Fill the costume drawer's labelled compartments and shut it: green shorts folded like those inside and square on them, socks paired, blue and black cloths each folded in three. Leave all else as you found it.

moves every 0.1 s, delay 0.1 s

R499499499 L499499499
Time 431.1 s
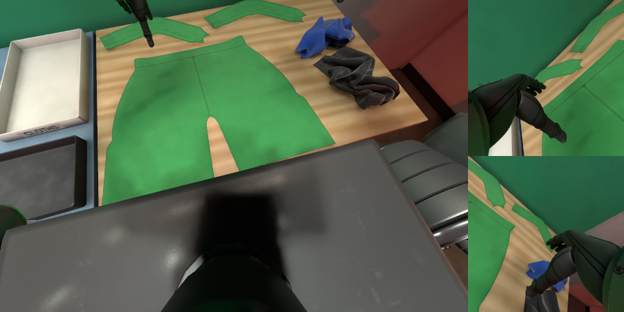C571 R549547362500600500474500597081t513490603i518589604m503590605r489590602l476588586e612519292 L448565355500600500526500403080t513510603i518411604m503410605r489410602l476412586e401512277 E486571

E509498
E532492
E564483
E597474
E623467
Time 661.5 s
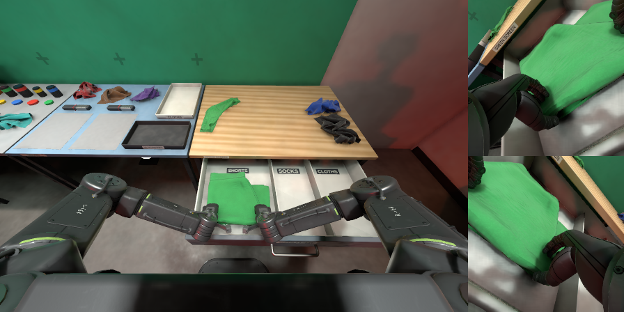C552 R527679302500600491500509600042t512512604i517566605m503566605r489562602l476565592e591593290 L480679303500600491500491400041t512488604i517433604m503435605r489436603l476436592e415594290 E500552

R500499496i500498500m500499500
R499499496i500499500 L500499497
R499499496 L500499497
hold
R500499497
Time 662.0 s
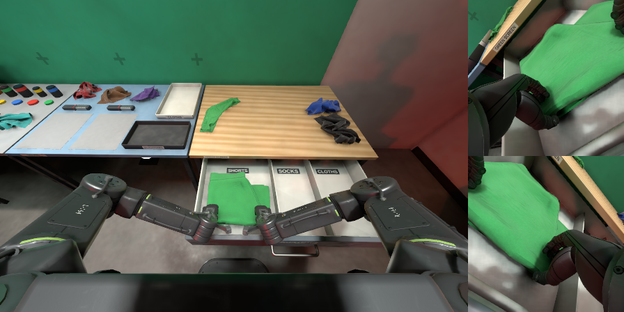C552 R526679301500600491500509600039t512514604i517565605m503565605r490565602l477567592e591594289 L480679302500600492500492400038t512486604i517435605m503435605r490435602l476434592e415594290 E500552

hold
hold
R500500500
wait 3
R500494499 L500494499
R500489499 L500489499
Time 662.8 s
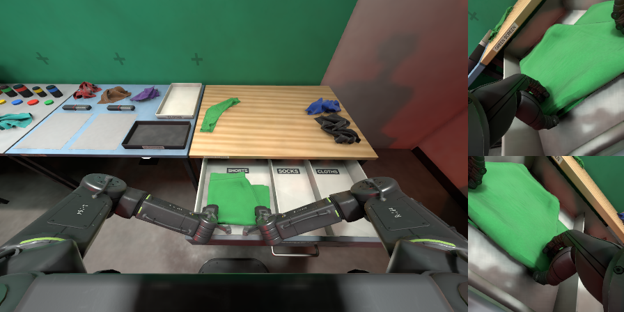C552 R527679301500600491500509600038t512514604i517565605m503565605r490565602l477567592e591594289 L480679302500600492500492400038t512486604i517435605m503435605r490435602l476434592e415594290 E500552

R500486500e503492504 L500486499
R500486500e503491505 L499486500
R500486501 L500486500
R500485500 L500485500
R500485501 L500485500
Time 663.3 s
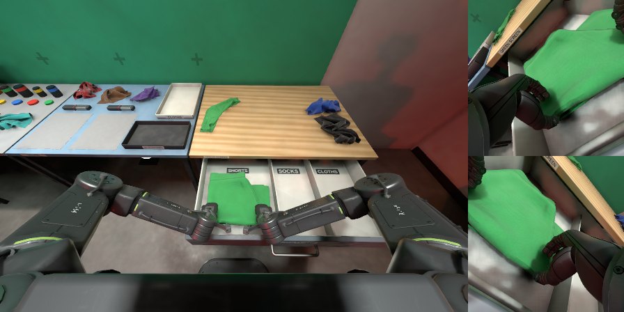C552 R527673301500600491500509600038t512514604i517565605m503565605r490565602l477567592e592591290 L480673302500600492500492400038t512486604i517435605m503435605r490435602l476434592e413592291 E500552

R501484502 L499485501e496490505
R507482508501500500500 L495482508501500500500
R514479516503500500500 L491479516502500500500
R519477522503500500500 L488476521503500500500
R521476523503500500500e520474498 L487476522504500500500
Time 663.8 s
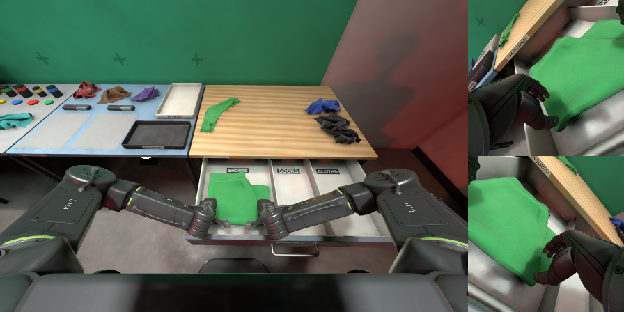C552 R529666304500600493500507600038t512514604i517565605m503565605r490565602l477567592e596586291 L478666305500600493500493400038t512486604i517435605m503435605r490435602l476434592e410587292 E500552

R521475523503500500500e519474497 L486476523504500500500
R521475524504500500500e519475495 L486476523504500500500
R520476524504500500500e517477494 L486475523503500500500
R521476524504500500500 L487475523503500500500
R525476524 L487476528e490477501
